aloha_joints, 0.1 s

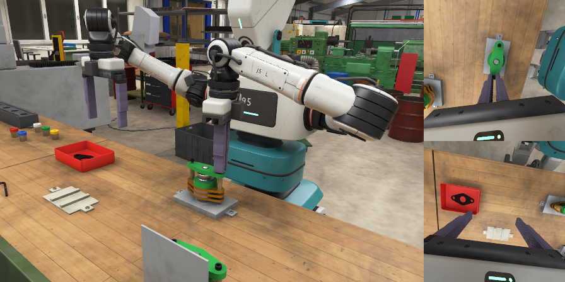R joints 134 55 -106 101 -61 105 -134, 401 -290 178, 0 0 -100, -1 100 0, 128. L joints 104 26 -74 111 110 -105 -164, 348 72 116, 0 0 -100, -96 -29 0, 8. Torso joints 252. Base. Camera 934 496 418, -75 -58 -32, -62 79 2
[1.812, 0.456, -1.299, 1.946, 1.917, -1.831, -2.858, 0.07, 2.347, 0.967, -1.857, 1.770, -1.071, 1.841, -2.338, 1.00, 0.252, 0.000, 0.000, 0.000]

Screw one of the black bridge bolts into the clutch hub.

[1.803, 0.454, -1.289, 1.946, 1.913, -1.838, -2.925, 0.15, 2.347, 0.967, -1.857, 1.770, -1.071, 1.840, -2.338, 1.00, 0.252, 0.000, 0.000, 0.000]
